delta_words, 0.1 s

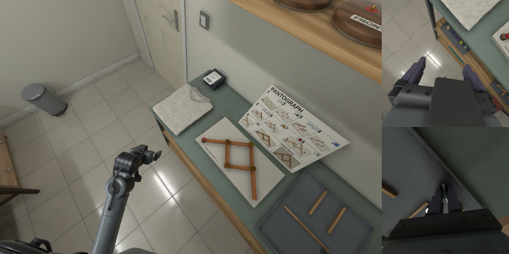R 664 840 -282, 0 100 0, 12 0 -99, 16. L -207 703 201, 9 88 46, 98 2 -22, 94. Base. Camera 860, 0 90 43, 100 0 0

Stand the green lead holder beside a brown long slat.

R close 16 L right 0 B500500500
